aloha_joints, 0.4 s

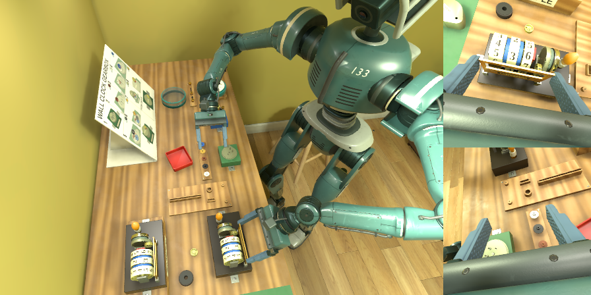R joints 21 60 -36 113 -92 42 -35, 456 -172 117, 40 72 -58, 87 -49 -1, 80. L joints 83 49 -106 102 -137 34 55, 574 164 106, 64 -32 -70, -44 -90 1, 102. Torso joints 464. Base. Camera 820 344 912, -38 -48 -79, -80 60 2
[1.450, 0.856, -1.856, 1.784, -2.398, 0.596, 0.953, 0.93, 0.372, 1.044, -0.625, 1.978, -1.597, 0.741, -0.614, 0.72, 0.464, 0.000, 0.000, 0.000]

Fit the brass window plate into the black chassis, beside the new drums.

[1.441, 0.854, -1.852, 1.786, -2.411, 0.603, 0.961, 0.87, 0.372, 1.044, -0.625, 1.978, -1.597, 0.741, -0.614, 0.72, 0.464, 0.000, 0.000, 0.000]
